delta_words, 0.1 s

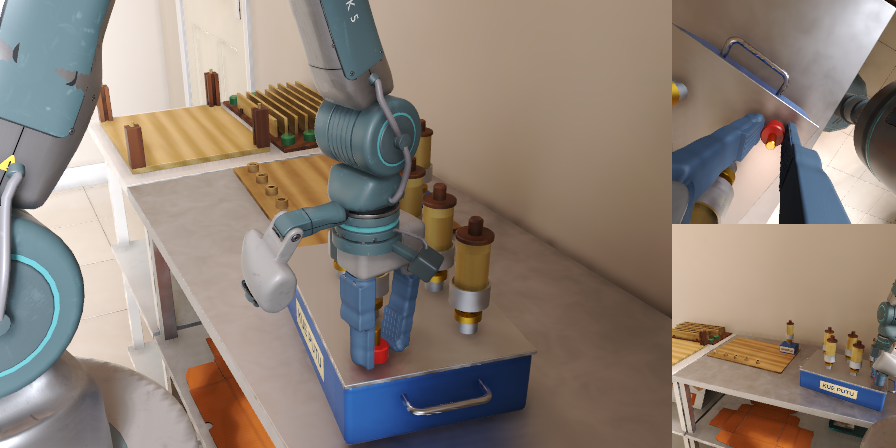R 28 467 669, 0 100 0, -83 0 -56, 26. Base. Camera 572, 0 43 90, 100 1 0

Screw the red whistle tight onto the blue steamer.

R left 1 away 2 cw 7 close 25
